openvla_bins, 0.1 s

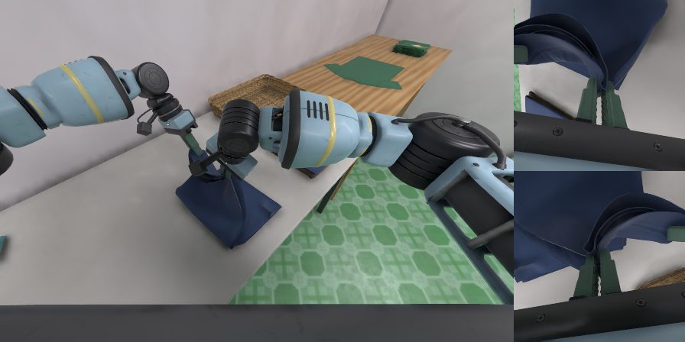R -83 2 497, -26 36 89, -75 -66 5, 5. L -183 -62 552, 35 72 60, -72 -20 66, 8. Base. Head 0 50. Camera 542, 0 -64 -77

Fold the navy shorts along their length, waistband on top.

124 131 125 128 128 128 11 124 131 126 128 128 128 15 131 124 128 128 128
